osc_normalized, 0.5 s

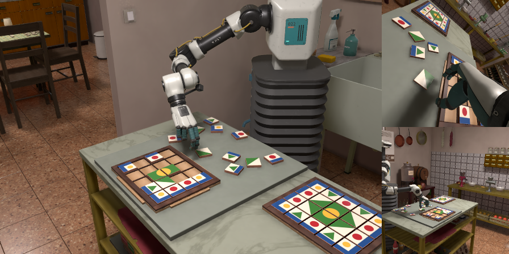R 436 -422 77, 0 0 -100, 88 48 0, 61, tips 15 9 124, 24 85 126, 6 85 126, -10 40 65, -21 39 60. Base. Camera 1665 -304 751, -89 -8 -45, -7 100 -3

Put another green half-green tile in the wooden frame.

[-0.072, 0.252, -0.119, -0.003, -0.002, -0.133, -0.27, 0.000, 0.000, 0.000, 0.000, 0.000, 0.000, 0.000, 0.000, 0.000, 0.000, 0.000, 0.000, 0.000, 0.000, 0.000, 0.000, 0.000, 0.000]
